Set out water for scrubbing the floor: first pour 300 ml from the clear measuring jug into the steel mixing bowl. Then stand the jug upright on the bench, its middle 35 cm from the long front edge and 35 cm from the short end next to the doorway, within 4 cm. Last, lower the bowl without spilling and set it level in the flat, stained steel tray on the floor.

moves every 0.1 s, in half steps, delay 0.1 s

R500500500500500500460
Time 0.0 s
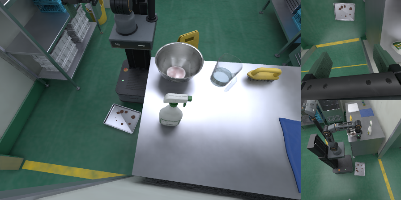C563 R431584390499600499599500487094e447544473

R508500499500498500460
R520502498499492502460
R534504497499488502500
R544506498497484503500
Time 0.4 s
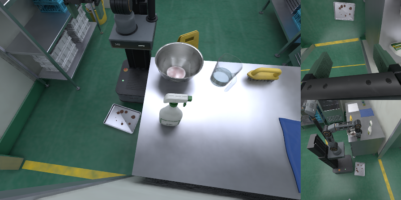C563 R435584390499600499600501492085e448544474

R559508495497476503465
R579508493496468505500
R601512491493460505500
R616514490493454505500
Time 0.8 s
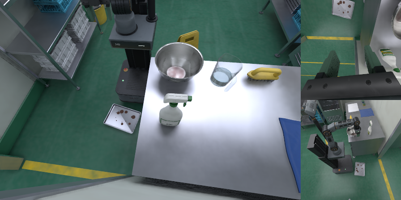C563 R452586388496600495599505515050e449544475

R624516489494448508500
R631520487492444509500
R634522487492440509500
R634522487492436509500
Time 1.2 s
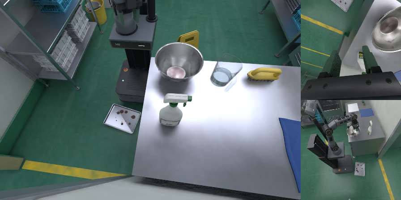C563 R480590386492599487584514552050e453545471

R632524486493434512500
R629524486493434512500
R627526486493432512500
R621526487491432514500
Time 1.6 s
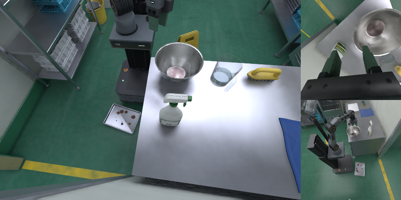C563 R508595383491597478547524585050e463547463

R614528486491432514500
R608528486491432514500
R600528487490432515500
R595528486490432515500
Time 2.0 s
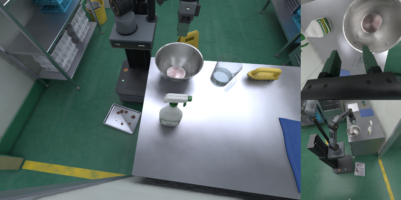C563 R531601380493594467498532595050e474552456

R590530487489432517500
R583530486489434517500
R576530488489434517500
R570532488487432518500
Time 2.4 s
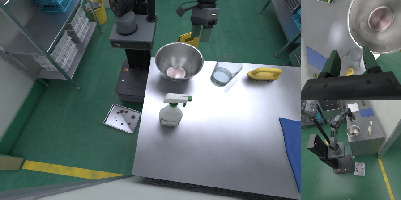C563 R550608378500591459449536579050e484559452

R564532489486432517500
R559532489486434517500
R553532490485434518500
R546534489485436518500
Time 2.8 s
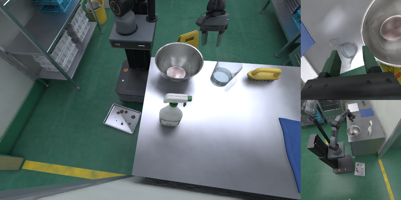C563 R564615376511586451411531534050e490563450

R540534489483436517500
R533534491483436517500
R526530493483440517500
R519530493483448514500
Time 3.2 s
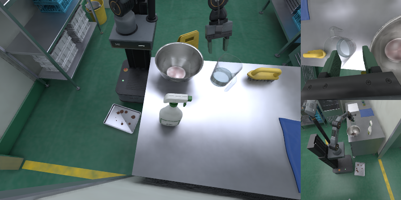C563 R571622374522583448402521492050e492565449

R515526494485456511500
R511522496488462511500
R505516497489468509500
R503514497492476506500
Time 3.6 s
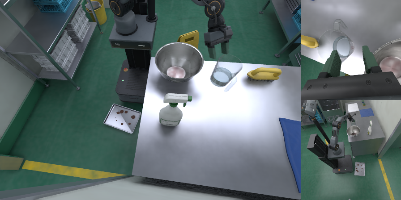C563 R573627373530580448408510463050e493566449

R501508498495484503500
R501508498496488502500
R500504500497492500500
hold
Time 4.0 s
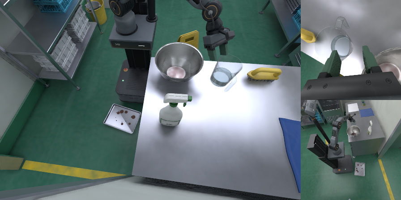C563 R574628373534579448412507453050e492566448

hold
hold
R505508497
R509516492
R517528486
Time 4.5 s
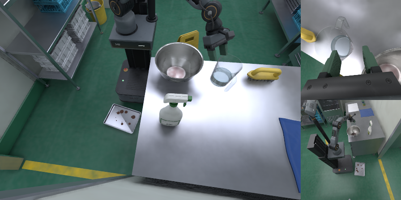C563 R574630373534579448412507453050e493567448

R521538481
R522544477
R521542476
R519536477
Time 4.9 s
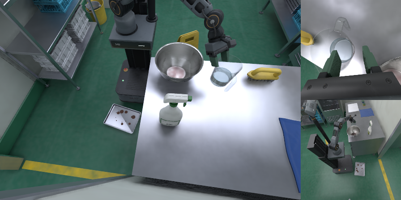C563 R579638368534579448412507453050e498575443

R517532480
R510524485
R506516490
R504508495
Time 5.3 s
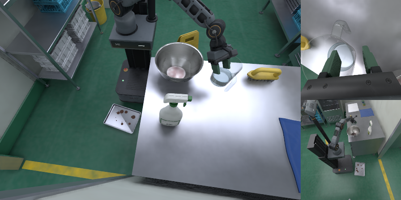C563 R582644364534579448412507453050e501581440

R501504498
hold
R500498500499500502460
R500500500499500502460
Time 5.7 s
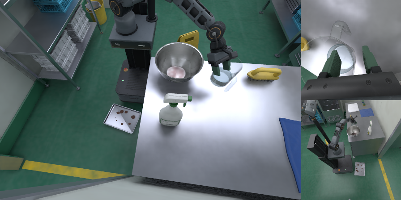C563 R582645364534579448412507453050e501581440

R500500500500500500460
R500500500500500500460
R500498500500500500465
hold
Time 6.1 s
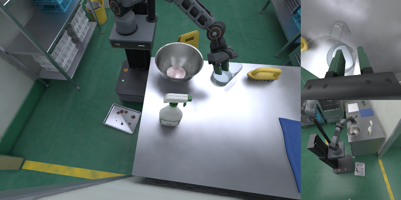C563 R582645364533579448412506453022e502581440

hold
hold
R498500499
hold
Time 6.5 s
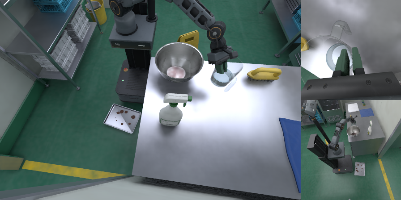C563 R582645364533579448412506453011e502581440

hold
R498492499
R500480500
R500460500
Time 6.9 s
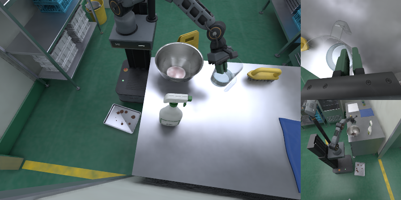C563 R582644364532579448412505453010e501581440

R500440500
R495420496500506497500
R491404492497512497500
R485398493493516496500
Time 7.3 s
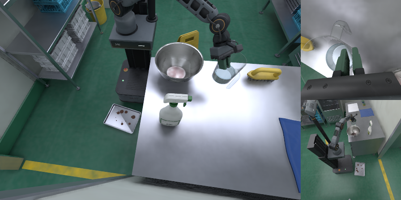C563 R581631363531579447410505456010e500578442

R477398493490518497500
R465400492488520498500
R452402491484522500500
R436412493482526500500
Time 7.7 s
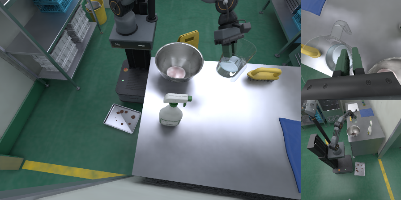C563 R575610361522574437405502469010e496571445

R423424498483528501500
R412442502482528503500
R407456505481528505500
R403470513482528506500
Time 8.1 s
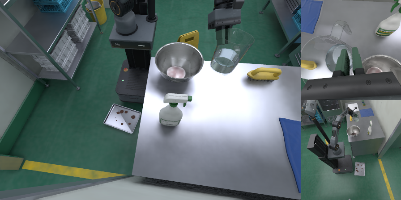C563 R556594361503563422400495492010e487560452

R403482515482528506500
R405492517481528507500
R405500520481528510500
R407506524483528511500
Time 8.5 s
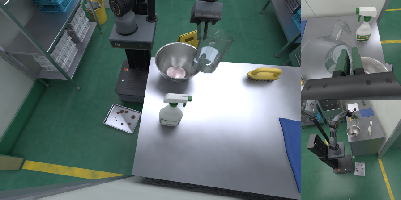C563 R538592364485552416401490511010e478553458

R406512525484528510500
R402518527484528513500
R399524527484528513500
R402528527487524512500
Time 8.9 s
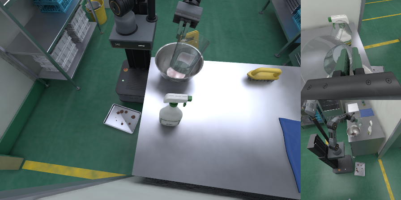C563 R517595369463539416407483533010e472550462

R408530525488520511500
R425528521492516509500
R443522518495512506500
R461516512496508505500
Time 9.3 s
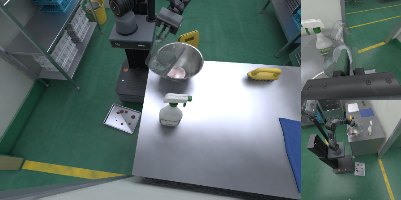C563 R500601374450531419414479546010e468548465

R475510508
R486504504497502500500
hold
hold
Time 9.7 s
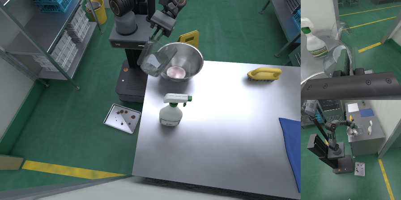C563 R495603375447529420415479549010e467548465

hold
R503500503492500506500
R505504504484498513500
R509512505483498517500
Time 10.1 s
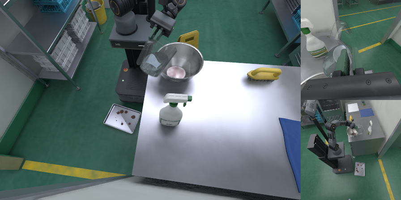C563 R496604375446523419416477550010e469548464

R509512508485500518500
R509512508486500517500
R508508506486500514500
R506504505488500511500
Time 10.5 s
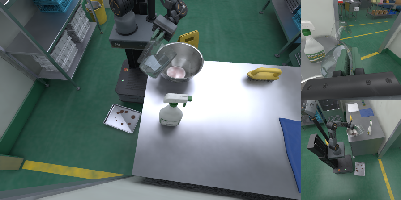C563 R498607377444508417419472552010e474551461

R505504507492500509500
R503502505492500509500
R505500504491500508500
R505500504492500506500
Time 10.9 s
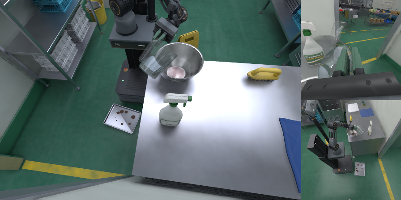C563 R499608378444500417421470553010e477552459

R505500504492500506500
R503500505491500508500
R505500504492500509500
R505500504492500509500
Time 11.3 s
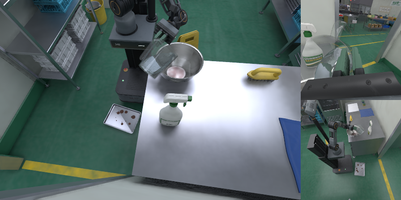C563 R500609378444494417423468555010e479554458

R505498504492500506500
R505498504492500506500
R503498505491500508500
R505498504492500509500
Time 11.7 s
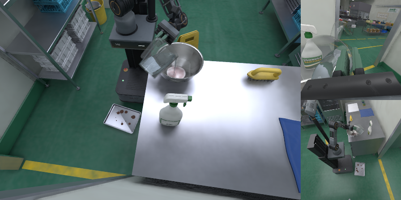C563 R501609379445488418424466556010e481555457

R505498504494500508500
R506496505492500506500
R505498507491500508500
R505498504492500509500
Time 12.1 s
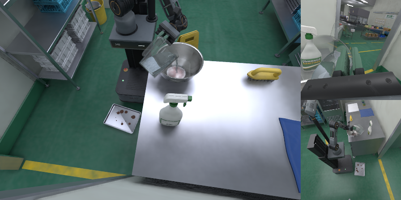C563 R502609380445481418426464557010e483556456

R505498504492500509500
R505496504492500506500
R506496505492500506500
R506496505494500508500
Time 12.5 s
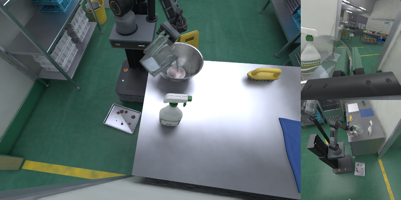C563 R503609381447474419429463559010e485558455

R505496507492500509500
R506494505491500508500
R506494505492500506500
R505496504495500506500
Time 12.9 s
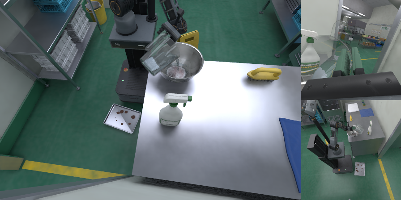C563 R505608382448468421431461561010e487559454

R500498503496500505500
R500498500
R500498500
hold
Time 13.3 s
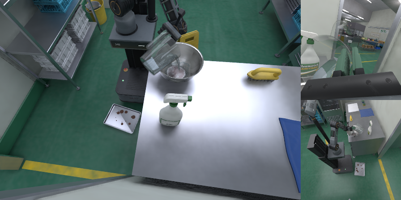C563 R505608383449466421432461561010e487559454

hold
hold
hold
hold
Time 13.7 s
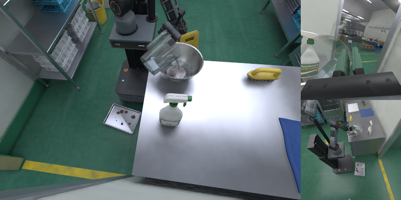C563 R505608383449466421431461561010e487559454

hold
hold
hold
hold
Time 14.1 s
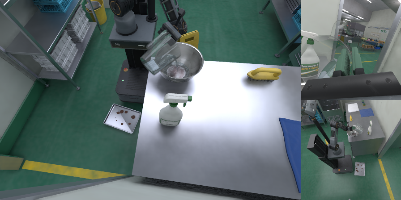C563 R505608383449466421431461561010e487559454

hold
hold
hold
hold
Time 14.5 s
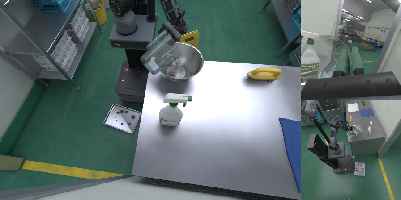C563 R505608383449466421431461561010e487559454

hold
R494500495502500494500
R488502493507500488500
R483504489513500482500
